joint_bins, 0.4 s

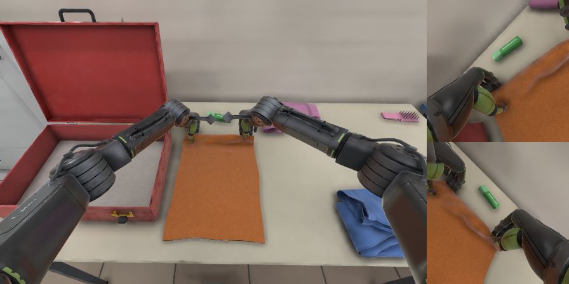R joints 67 25 -79 70 44 -55 47, 641 -113 56, 1 0 -100, 99 14 1, 0, tips 14 39 124, 22 53 126, 3 53 126, -13 47 122, -28 49 110. L joints 62 10 -68 47 42 -50 31, 674 78 16, -2 0 -100, -98 18 2, 42, tips 14 -18 125, 21 -74 126, 4 -75 125, -13 -75 122, -28 -77 109. Torso joints 423. Base. Head 0 48. Camera 102 0 610, 67 0 -74, 0 -100 0

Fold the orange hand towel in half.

128 128 128 128 128 128 128 0 128 128 128 128 128 128 128 128 128 128 128 128 128 128 128 127 129 128 131 127 127 130 66 128 124 128 128 134 128 128 134 128 128 133 128 128 134 128 128 128 128 128 128 128
